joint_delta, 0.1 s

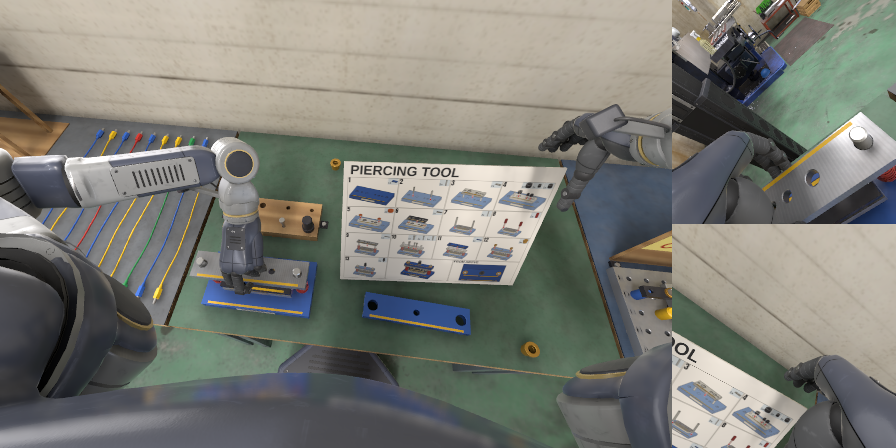R joints 70 63 -54 120 59 -101 27, 432 -299 326, 0 0 -100, 100 0 0, 96, tips 15 -12 123, 21 106 124, 4 106 125, -13 107 122, -28 104 102. L joints 56 76 -111 106 103 -94 -128, 267 215 124, -1 -6 -100, 100 3 -1, 50, tips 15 -13 124, 24 -78 125, 7 -78 126, -10 -43 56, -22 -42 51. Torso joints 711. Base. Head 8 62. Camera 98 10 693, 46 7 -88, 14 -99 0

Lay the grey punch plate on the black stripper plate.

R500501502500502499500500t500500500 L501496494499491507499485t502467492i499516497m499517494r500500500l500500500 B500500500
